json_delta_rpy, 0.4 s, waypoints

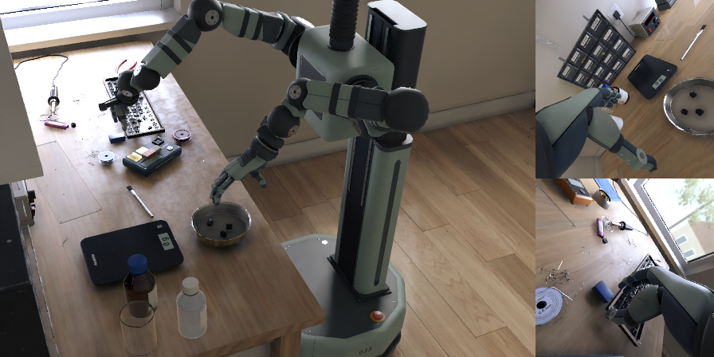R 575 -315 76, -1 1 -100, 10 -100 -1, 39, tips 12 14 105, 20 65 106, 6 65 105, -8 34 55. L 432 258 202, -1 -1 -100, -100 1 1, 81, tips 12 20 98, 18 -100 98, 3 -100 100, -10 -100 96. Camera 880 1389 1166, -33 -72 -60, -92 39 3

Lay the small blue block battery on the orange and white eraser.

{"right": {"position": {"x": 12.5, "y": -26.8, "z": -24.1}, "rotation": {"roll": -0.5, "pitch": -0.3, "yaw": -5.8}, "thumb": {"thumb_x": 0.1, "thumb_y": 0.1, "thumb_z": 0.0}, "index": {"index_x": 0.0, "index_y": 0.1, "index_z": 0.0}, "middle": {"middle_x": 0.0, "middle_y": 0.1, "middle_z": 0.0}, "ring": {"ring_x": 0.0, "ring_y": 0.0, "ring_z": -0.3}}, "left": {"position": {"x": 0.2, "y": -0.6, "z": 0.0}, "thumb": {"thumb_x": 0.4, "thumb_y": 0.7, "thumb_z": 0.4}, "index": {"index_x": 0.1, "index_y": 0.7, "index_z": -0.2}, "middle": {"middle_x": 0.0, "middle_y": 0.2, "middle_z": 0.1}, "ring": {"ring_x": 0.0, "ring_y": 0.1, "ring_z": 0.1}}}
